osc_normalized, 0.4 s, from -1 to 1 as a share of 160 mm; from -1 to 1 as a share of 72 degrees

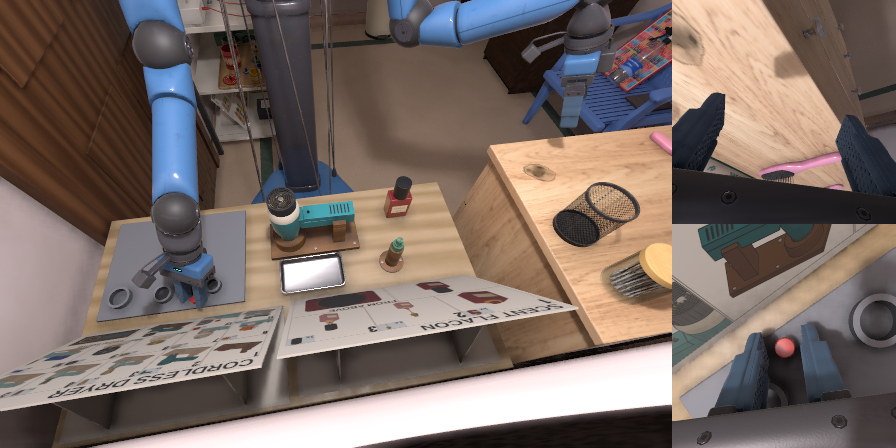R 613 -235 806, 40 -17 -90, -39 -92 0, 30. L 359 620 1045, 24 35 -90, -79 62 3, 94. Base. Camera 843 52 1461, -51 6 -86, 11 99 1

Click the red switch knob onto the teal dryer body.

[0.001, 0.000, 0.000, -0.003, 0.006, 0.000, 1.00, 0.000, 0.000, 0.000, 0.000, 0.000, 0.000, -1.00, 0.000, 0.000, 0.000]
